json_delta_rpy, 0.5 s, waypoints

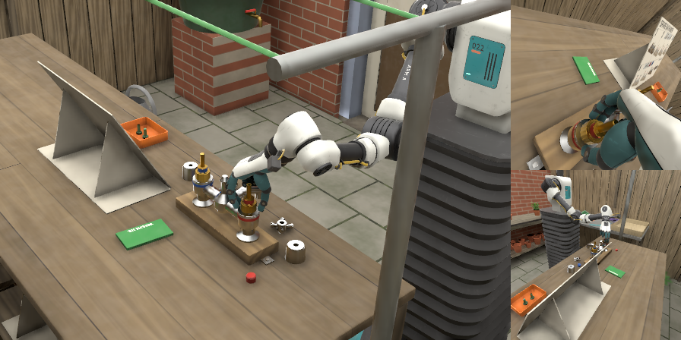R 588 -240 121, -1 1 -100, 42 -91 -1, 40, tips 15 19 124, 25 74 125, 6 74 125, -10 41 58, -22 41 52. Base. Camera 1464 645 949, -61 -60 -51, -71 70 2

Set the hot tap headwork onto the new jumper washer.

{"arm": {"position": {"x": -0.8, "y": -1.6, "z": 0.6}, "rotation": {"roll": -0.1, "pitch": -0.1, "yaw": 59.9}, "thumb": {"thumb_x": 0.2, "thumb_y": -0.6, "thumb_z": 0.0}, "index": {"index_x": -1.0, "index_y": 0.9, "index_z": 0.0}, "middle": {"middle_x": 0.0, "middle_y": 0.4, "middle_z": 0.0}, "ring": {"ring_x": 0.1, "ring_y": -0.8, "ring_z": 6.8}, "little": {"little_x": 0.7, "little_y": -1.3, "little_z": 7.3}}}
